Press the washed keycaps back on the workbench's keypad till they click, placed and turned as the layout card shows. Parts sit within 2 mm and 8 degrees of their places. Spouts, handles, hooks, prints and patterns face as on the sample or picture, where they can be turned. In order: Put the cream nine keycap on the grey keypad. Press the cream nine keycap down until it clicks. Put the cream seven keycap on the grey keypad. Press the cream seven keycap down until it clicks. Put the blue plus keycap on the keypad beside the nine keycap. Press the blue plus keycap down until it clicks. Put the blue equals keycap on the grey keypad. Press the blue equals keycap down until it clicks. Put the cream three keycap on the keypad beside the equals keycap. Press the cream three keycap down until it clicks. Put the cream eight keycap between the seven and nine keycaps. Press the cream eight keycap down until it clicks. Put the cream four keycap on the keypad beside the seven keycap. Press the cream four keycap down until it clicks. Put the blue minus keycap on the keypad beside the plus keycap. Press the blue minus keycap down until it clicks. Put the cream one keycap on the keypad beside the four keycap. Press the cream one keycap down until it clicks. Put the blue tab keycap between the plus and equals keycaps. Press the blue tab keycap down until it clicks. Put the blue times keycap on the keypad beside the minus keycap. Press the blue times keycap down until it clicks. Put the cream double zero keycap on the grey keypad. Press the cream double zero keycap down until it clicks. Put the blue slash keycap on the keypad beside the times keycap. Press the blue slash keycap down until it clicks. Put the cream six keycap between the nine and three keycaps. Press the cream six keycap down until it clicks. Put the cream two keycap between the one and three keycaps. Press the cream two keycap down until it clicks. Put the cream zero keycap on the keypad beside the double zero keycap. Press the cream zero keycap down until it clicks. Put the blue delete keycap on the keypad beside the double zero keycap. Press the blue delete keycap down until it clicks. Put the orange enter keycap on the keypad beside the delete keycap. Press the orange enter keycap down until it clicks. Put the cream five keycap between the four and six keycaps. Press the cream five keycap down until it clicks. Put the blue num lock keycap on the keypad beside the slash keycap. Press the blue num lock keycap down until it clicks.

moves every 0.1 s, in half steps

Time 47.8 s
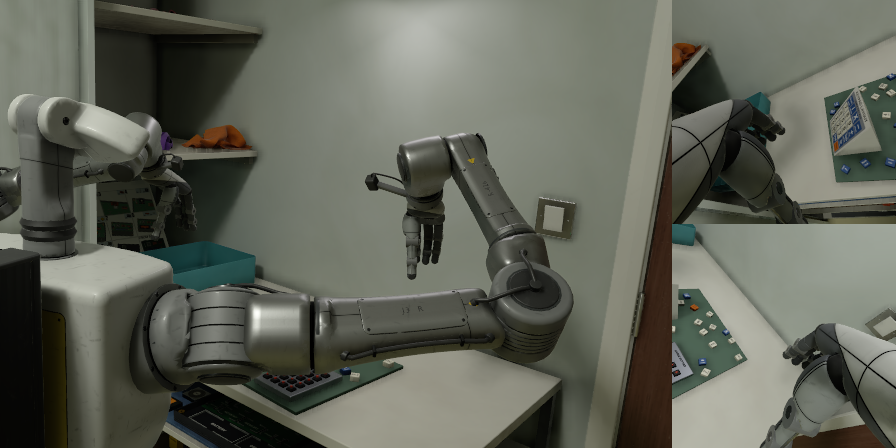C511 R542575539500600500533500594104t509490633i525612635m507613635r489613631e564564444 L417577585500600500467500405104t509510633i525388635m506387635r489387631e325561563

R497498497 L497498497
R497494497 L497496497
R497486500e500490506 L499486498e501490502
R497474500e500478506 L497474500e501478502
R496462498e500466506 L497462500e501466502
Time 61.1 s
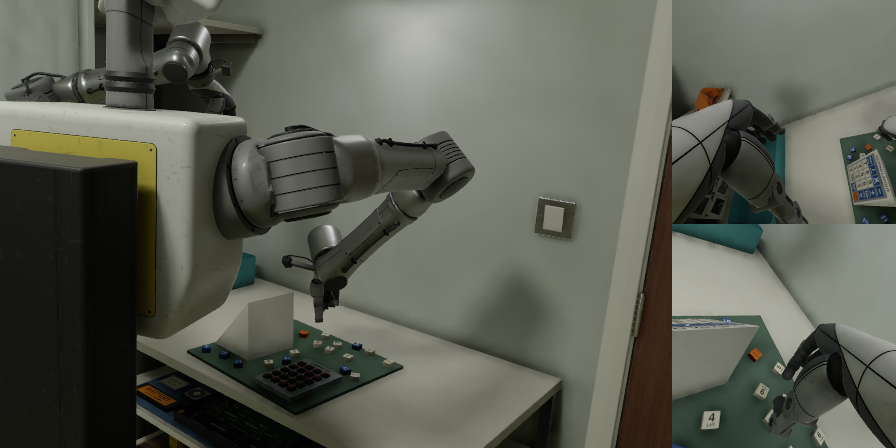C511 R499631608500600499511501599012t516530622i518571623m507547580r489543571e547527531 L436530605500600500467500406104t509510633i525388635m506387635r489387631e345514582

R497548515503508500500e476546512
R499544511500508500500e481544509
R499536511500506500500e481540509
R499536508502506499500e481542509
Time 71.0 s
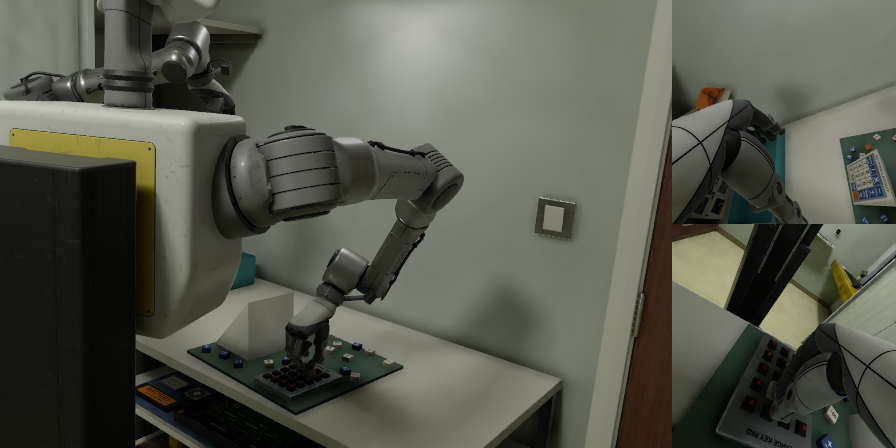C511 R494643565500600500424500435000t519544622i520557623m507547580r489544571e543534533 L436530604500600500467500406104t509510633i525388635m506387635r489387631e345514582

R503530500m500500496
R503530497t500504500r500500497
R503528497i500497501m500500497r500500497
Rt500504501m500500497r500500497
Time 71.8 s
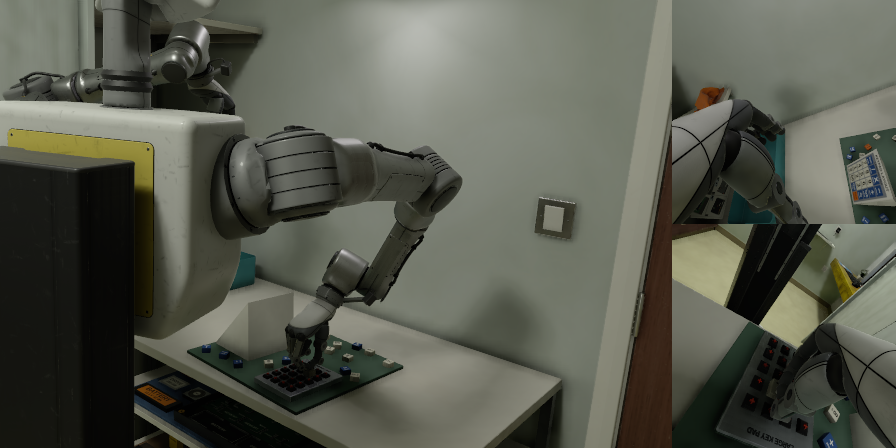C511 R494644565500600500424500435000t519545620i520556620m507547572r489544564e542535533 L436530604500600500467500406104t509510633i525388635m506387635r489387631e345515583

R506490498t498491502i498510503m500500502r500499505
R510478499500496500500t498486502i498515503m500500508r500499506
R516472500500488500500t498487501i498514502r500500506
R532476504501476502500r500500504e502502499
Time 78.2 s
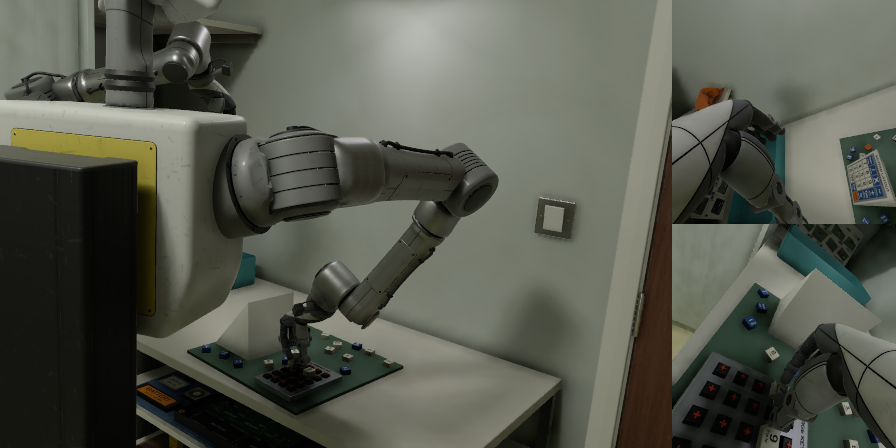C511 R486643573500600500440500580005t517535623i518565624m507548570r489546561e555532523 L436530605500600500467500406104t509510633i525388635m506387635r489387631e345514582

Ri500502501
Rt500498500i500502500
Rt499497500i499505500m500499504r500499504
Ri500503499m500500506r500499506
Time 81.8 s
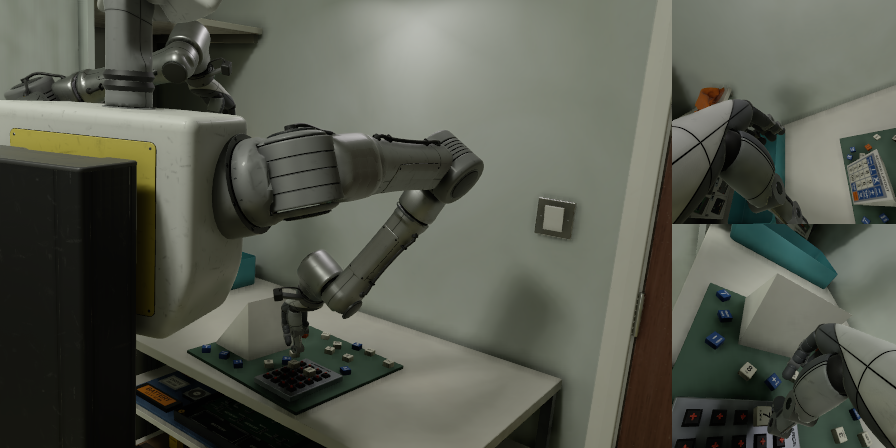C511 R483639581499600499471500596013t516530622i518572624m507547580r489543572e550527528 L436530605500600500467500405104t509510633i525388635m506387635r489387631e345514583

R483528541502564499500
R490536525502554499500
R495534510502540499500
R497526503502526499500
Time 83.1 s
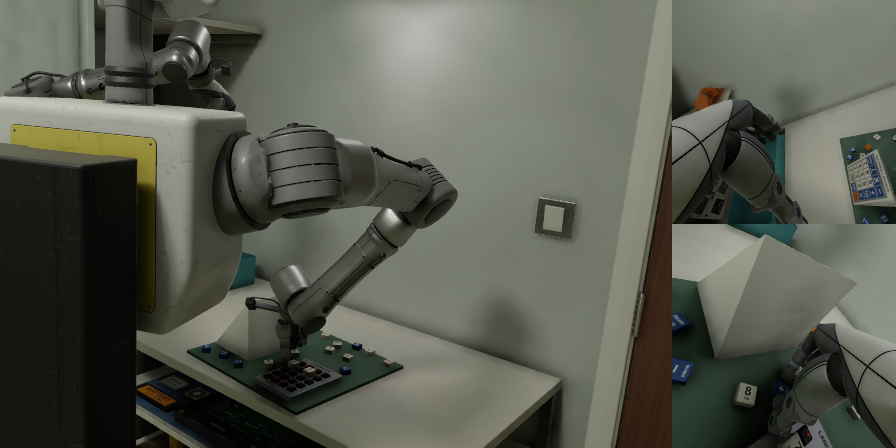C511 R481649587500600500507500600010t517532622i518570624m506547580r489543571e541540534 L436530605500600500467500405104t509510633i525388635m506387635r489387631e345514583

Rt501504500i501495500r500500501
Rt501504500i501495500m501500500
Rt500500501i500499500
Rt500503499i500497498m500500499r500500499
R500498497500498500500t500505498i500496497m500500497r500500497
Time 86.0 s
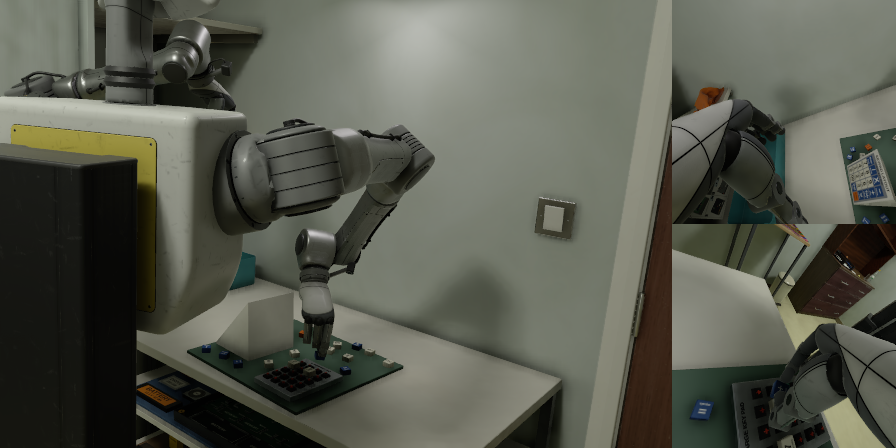C511 R500635564499600500519500402005t517536622i519566624m507548569r489546561e529526542 L436530605500600500467500406104t509510633i525388635m506387635r489387631e345514583

R496518474500420497500e462504517
R497520481502434499500e465500514
R497520487500452500500e472506511
R498512494500470500500e478504508
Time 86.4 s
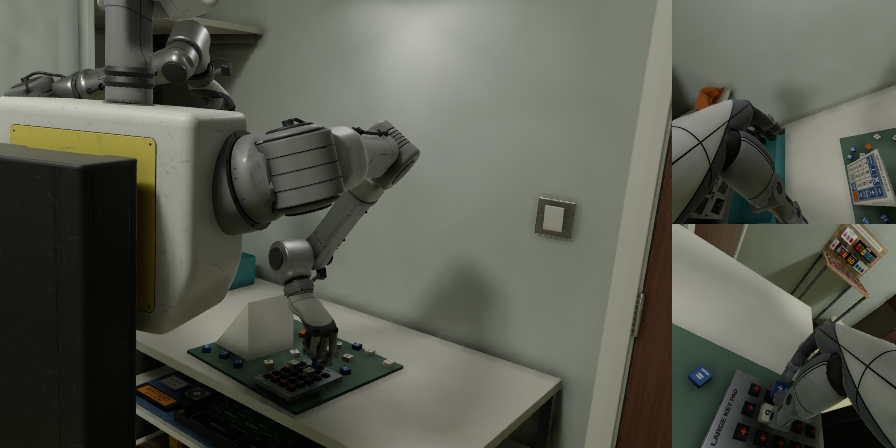C511 R499638560500600500559501419005t517536622i519566624m507548569r489546561e523525544 L436530605500600500467500406104t509510633i525388635m506387635r489387631e345514583

R499510496499484498500e484510506
R500502497
hold
hold
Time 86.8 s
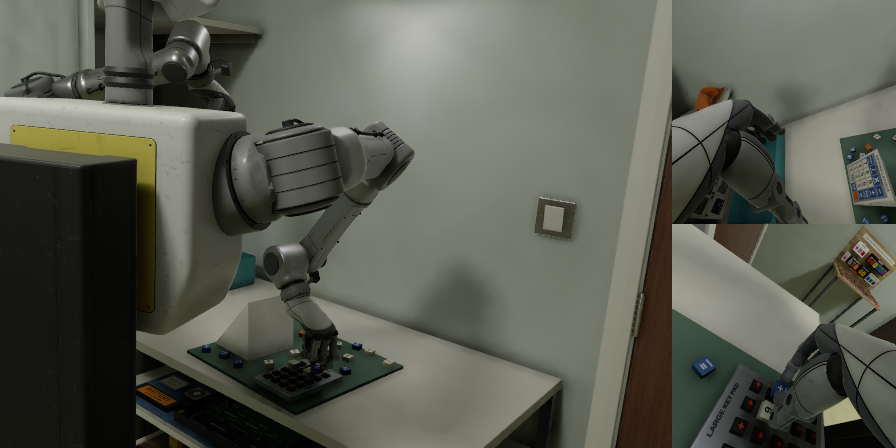C511 R499640560500600500567500426005t517536622i519566624m507548569r489546561e521525545 L436530605500600500467500406104t509510633i525388635m506387635r489387631e345514583

hold
hold
R502498496
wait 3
R502504499501508502500
R503510500501514502500
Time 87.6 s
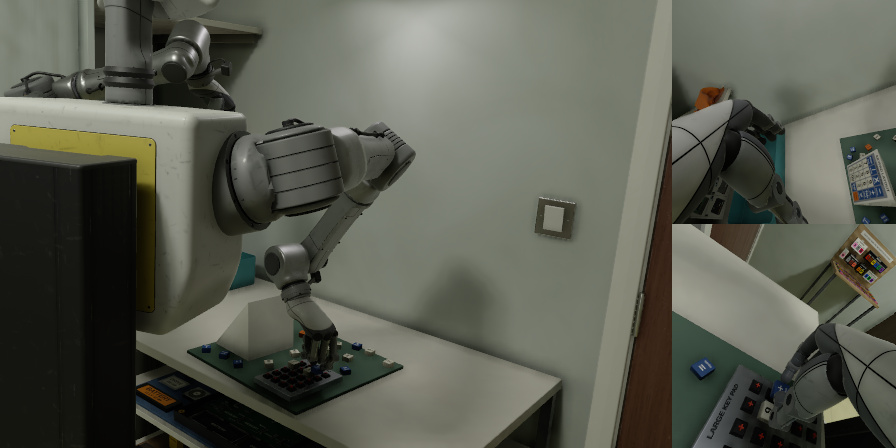C511 R499640560500600500566500425005t517536622i519566624m507548569r489546561e522526545 L436530605500600500467500406104t509510633i525388635m506387635r489387631e345514583

R504514499500512500500
R503512497
R500508497
R500504497t500504499i500496499
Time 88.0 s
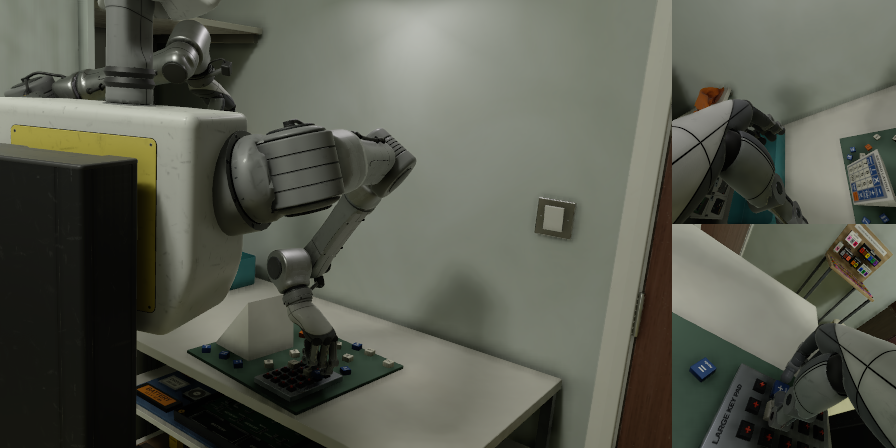C511 R499643560500600500562500421005t517536622i519566624m507548569r489546561e522529544 L436530605500600500467500406104t509510633i525388635m506387635r489387631e345514583

R500502497t500501500i500499500
R500500497t500499500i500501500
hold
Rt500498500i500502500
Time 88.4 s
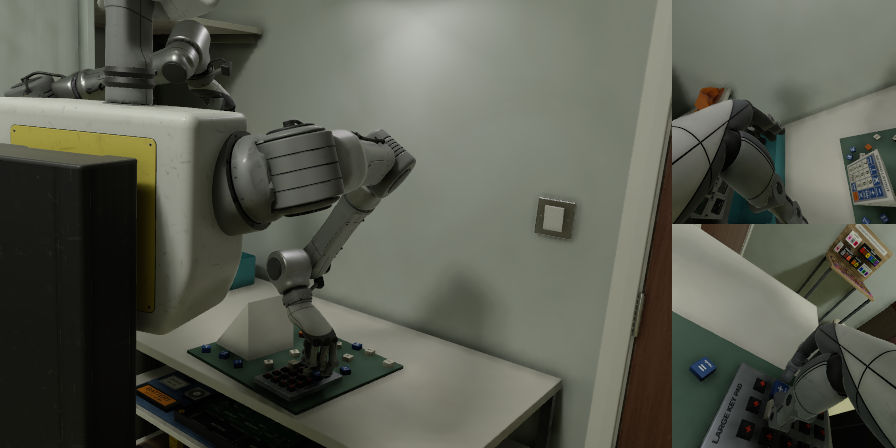C511 R499643560500600500562500421006t517535622i518567624m507548569r489546561e522529544 L436530605500600500467500406104t509510633i525388635m506387635r489387631e345514583

Rt500497500i500503500m500499504r500499504
Rm500500506r500499506
Rm500500507r500498507
Rt500499500m500500506r500499505
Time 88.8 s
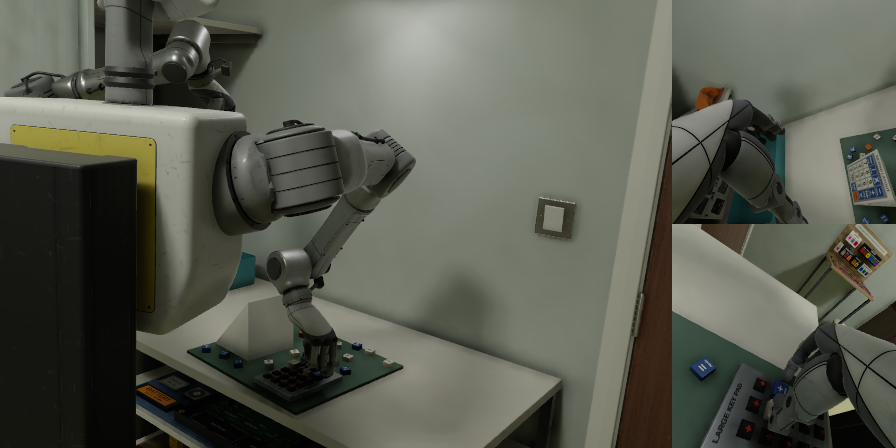C511 R499643560500600500562500421009t517533622i518569624m507548576r489544568e522529544 L436530605500600500467500406104t509510633i525388635m506387635r489387631e345514583

Rm500499505r500499504
R500496497
R500492497
R500490497t500502500i500498500
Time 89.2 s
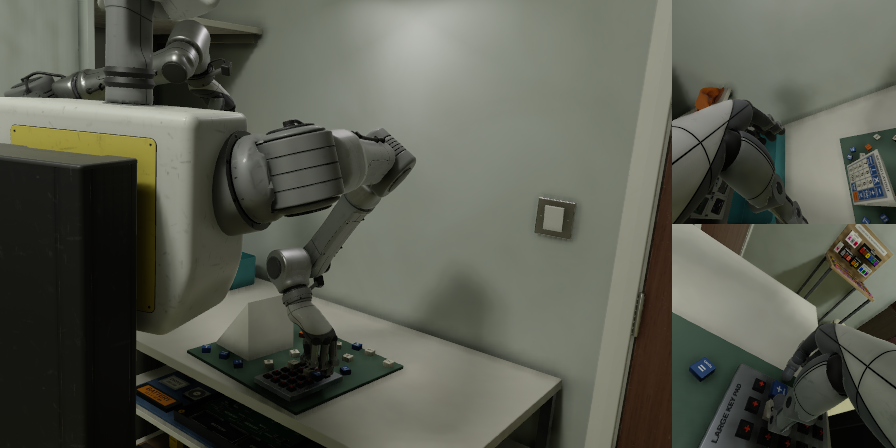C511 R499643560500600500562500421009t517532622i518569624m507547580r489543571e522529544 L436530605500600500467500406104t509510633i525388635m506387635r489387631e345514583

R499492496t501505500i500495500
R498496494i500495500
Rt501505500i501495500
Rt501505500i501495500
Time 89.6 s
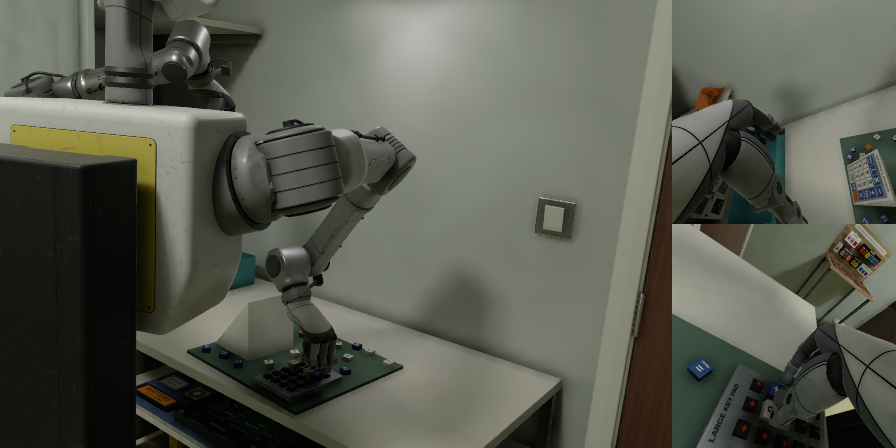C511 R499642560500600500562500421001t518538622i519564624m507547580r489543571e522528544 L436530605500600500467500406104t509510633i525388635m506387635r489387631e345514583

R502502496t501505500i501495500
R502504496t501505500i500495500
R500510497t501505500i500495500
R500514497t500501500i500499499
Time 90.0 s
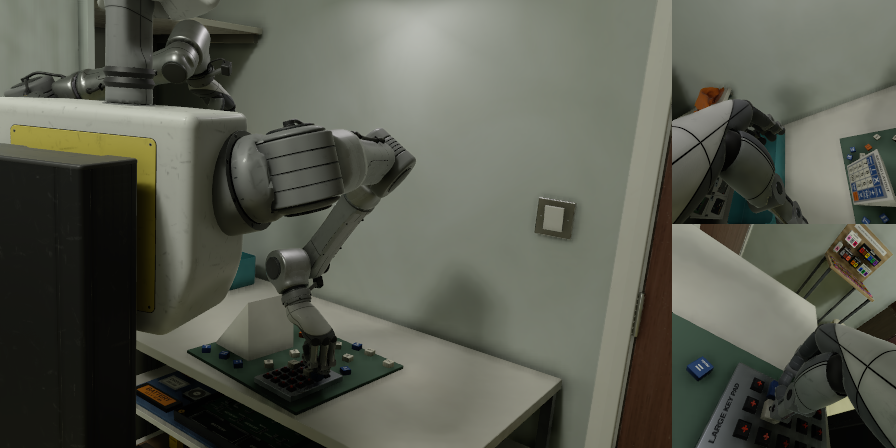C511 R499643559500600500562500421000t518543622i520558624m507547580r489543571e522529544 L436530605500600500467500406104t509510633i525388635m506387635r489387631e345514583

R500518497t500503499i500497499m500500499r500501499
R499524498t500504498i500495498m500500496r500500497
R499526498r500500497
R500528497m500500496r500500497
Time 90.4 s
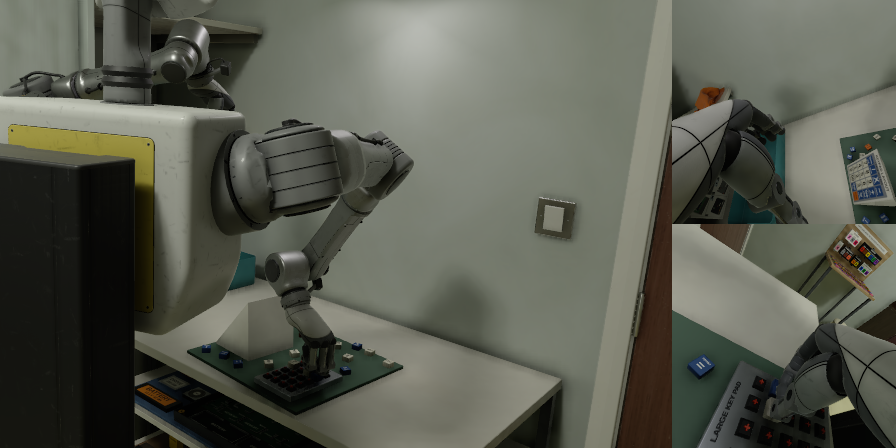C511 R499644560501600500562500421000t519544620i520556620m507547576r489543568e522530545 L436530604500600500467500406104t509510633i525388635m506387635r489387631e345514583

R500526497i500498501m500500497r500500497
Rt500504501m500500497r500500497
Rt500504501m500500497r500500497
Rt500504501m500500497r500501497
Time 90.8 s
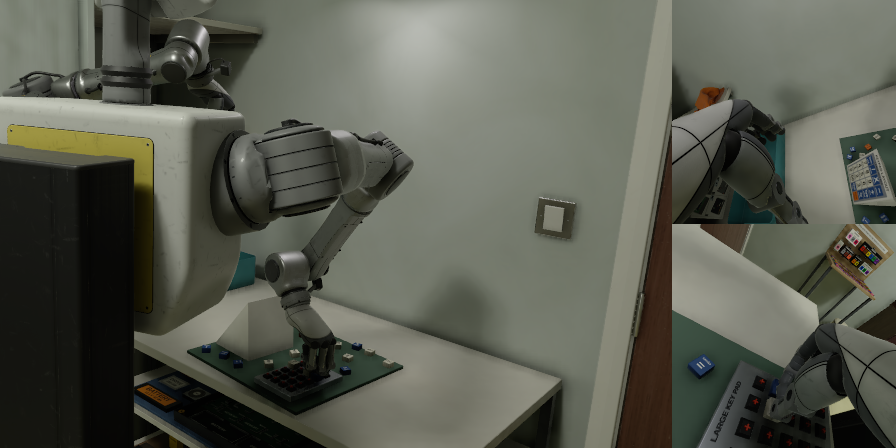C511 R499644560501600500562500421000t519544619i520556620m507547572r489544565e522530545 L436530604500600500467500406104t509510633i525388635m506387635r489387631e345514583

R500522497
R502506496t499499502i499502503m500500501r500500501
R503486497t498491503i498510504m499500505r500499505
R504478502t498486502i498515503r500499506
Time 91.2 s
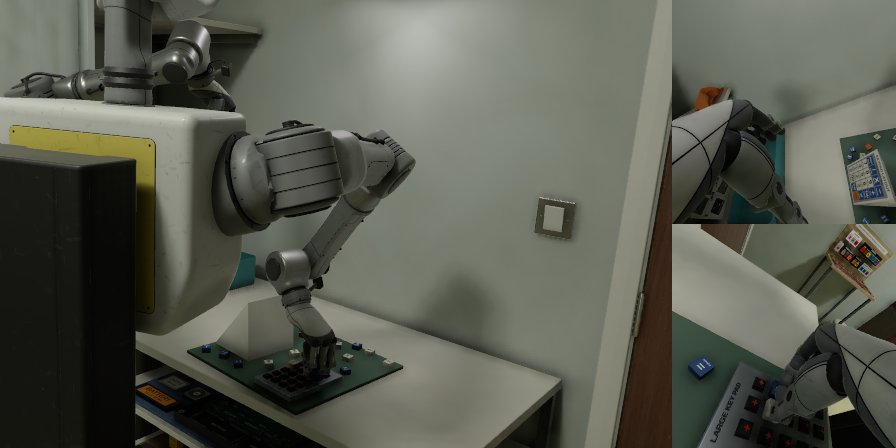C511 R499643560500600500562500421000t518540622i519562623m507547574r489543567e522529544 L436531605500600500467500405104t509510633i525388635m506387635r489387631e345514583

R509474508500504500500t498488501i498514502m500500503r500500506
R521478521500512500500m500500502
R536484538500518500500m500500502
R549500553500524500500m500500504
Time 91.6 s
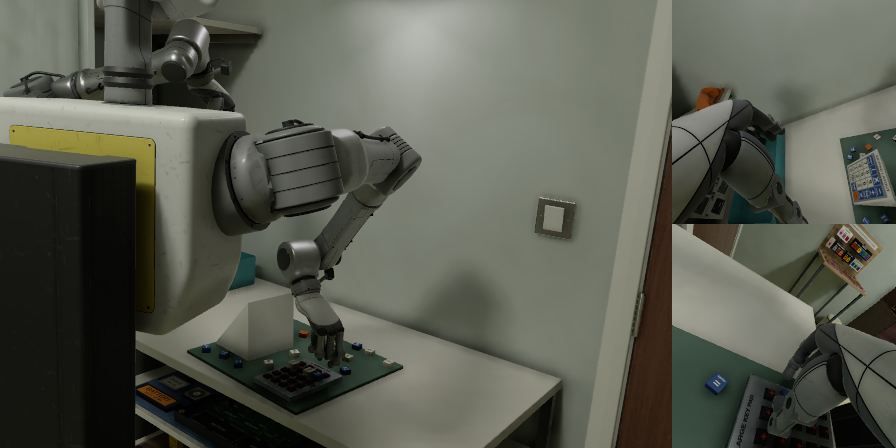C511 R504639566500600499555499416013t516530622i518572624m507547578r489544571e525528543 L436530605500600500467500405104t509510633i525388635m506387635r489387631e345514583

R556514562500526500500t500499500
R553526558501526502500
R539530545503522500500
R525530526503514500500
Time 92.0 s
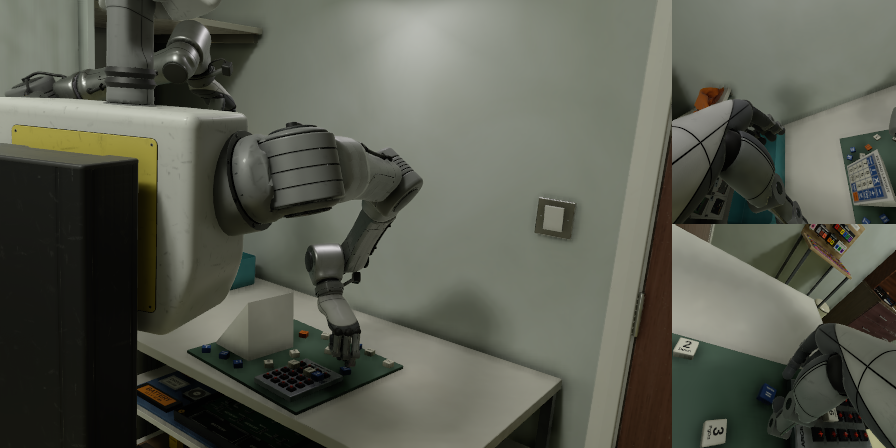C511 R514645577500600499539499408014t516530622i518572624m507546580r489544571e526537542 L436530605500600500467500406104t509510633i525388635m506387635r489387631e345514583

R512524511502508499500
R504514502502504499500
hold
hold
hold
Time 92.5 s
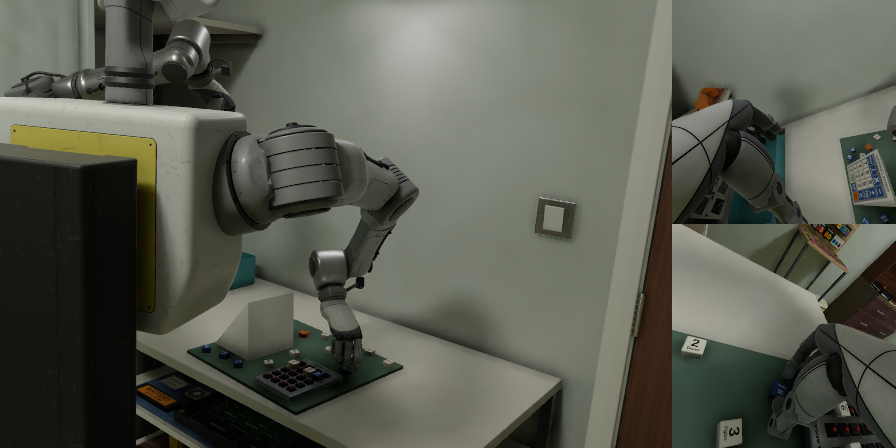C511 R515647578500600500537500407014t516530622i518572624m507546580r489544571e525542542 L436530605500600500467500406104t509510633i525388635m506387635r489387631e345514583

R502504499t500501500i500498499
R500508497500502500500t500504499i500495498m500501499r500500499
Rt500502500i500498500m500501500r500500501
Rt501504500i501496500
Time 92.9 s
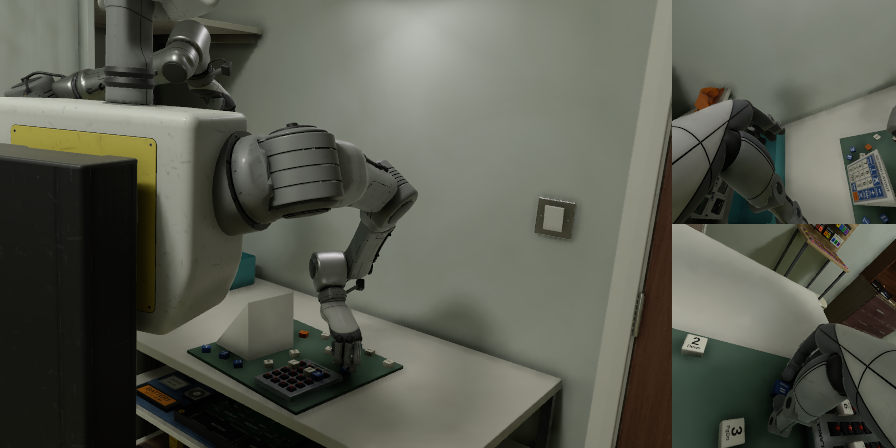C511 R515649578500600499536499407010t517532622i518569623m507547579r489544571e524543542 L436530605500600500467500406104t509510633i525388635m506387635r489387631e345514583

R500498497t501504501i501496501r500500501
Rt501505500i501495500
Rt501505500i500495500
Rt500502499i500498499r500500499
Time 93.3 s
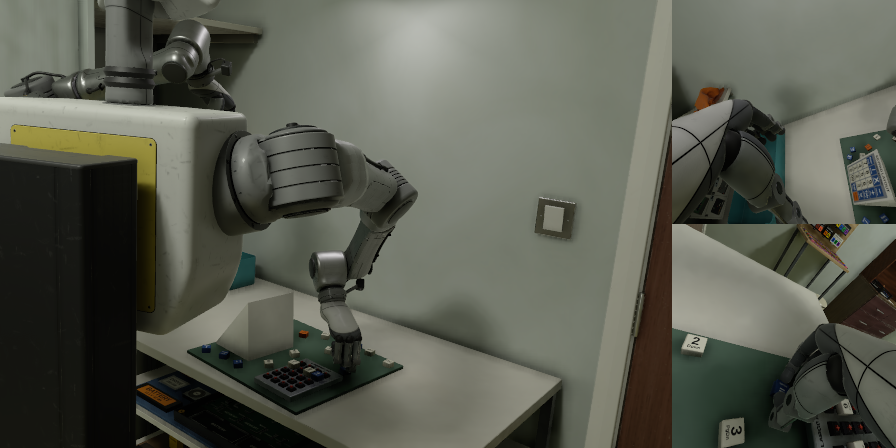C511 R515649578500600499536499407005t517536623i519566624m507547580r489544572e524543542 L436530605500600500467500406104t509510633i525388635m506387635r489387631e345514583

Rt500505498i500495497m500500497r500500497
R500498497
R500490497500504500500t501506498i501495498m500500496r500500497
R499476496500512500500t500506498m500500497r500500497
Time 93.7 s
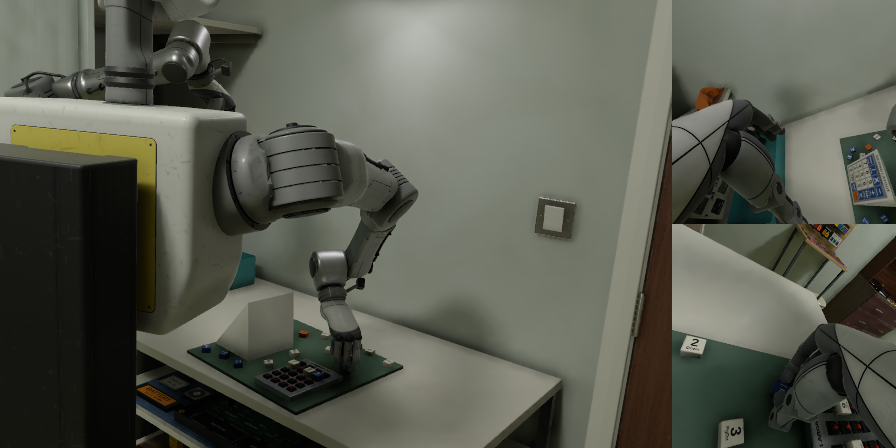C511 R515647578500600499534499406005t517536622i519566623m507547576r489544568e524543542 L436530605500600500467500406104t509510633i525388635m506387635r489387631e345514583

R494462490501526502500t500506498m500500497r500500497
R487452482501538502500t500505498m500500497r500500497
R476448466500554500500e539468487
R460452450500566500500t500505499m500500497r500501497e550464478
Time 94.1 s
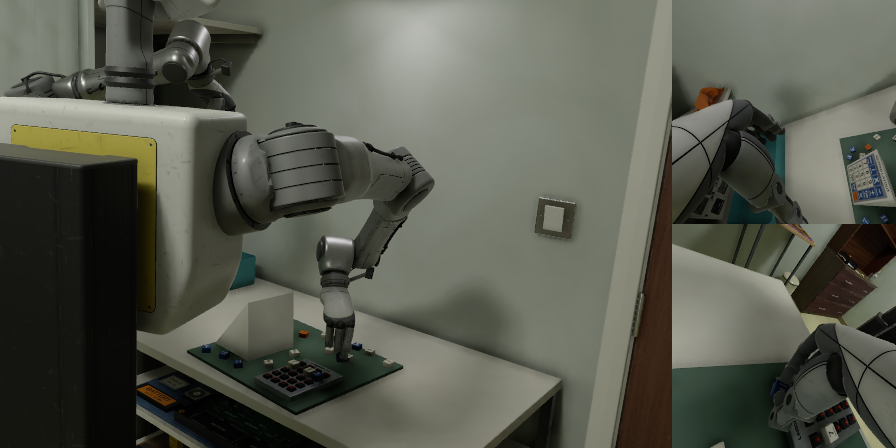C511 R511638573500600500505500400004t517536622i519566624m507548573r489544565e531536540 L436530605500600500467500406104t509510633i525388635m506387635r489387631e345514583

R447466435500574500500
R440478428498578501500t500505499m500501497r500501498
R439494426498578501500
R443504431500574503500
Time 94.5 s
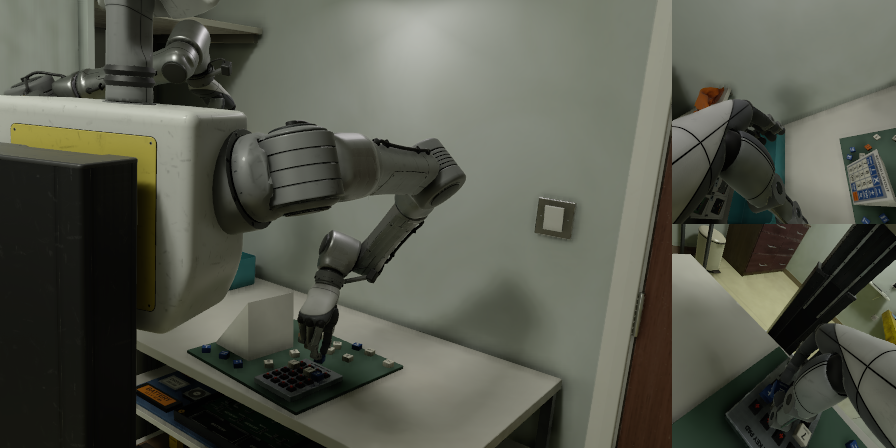C511 R498635560502600500453501412005t517536623i519566624m507548570r489545563e543531533 L436530605500600500467500406104t509510633i525388635m506387635r489387631e345514582

R451514440500564503500
R461518452498552504500
R474520470500536503500
R486518481500522503500
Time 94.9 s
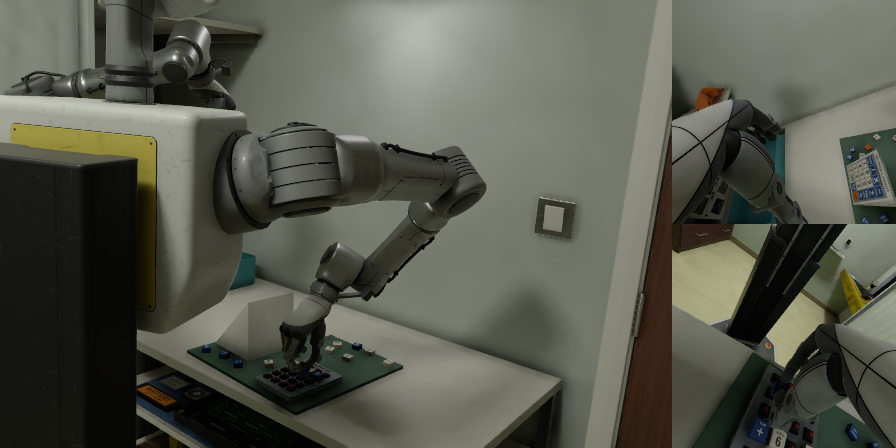C511 R492638552501600500429500430005t517536623i519566624m507549569r489545562e551533526 L436530605500600500467500406104t509510633i525388635m506387635r489387631e345514583

R494512490
hold
hold
hold
R499502498500502500500
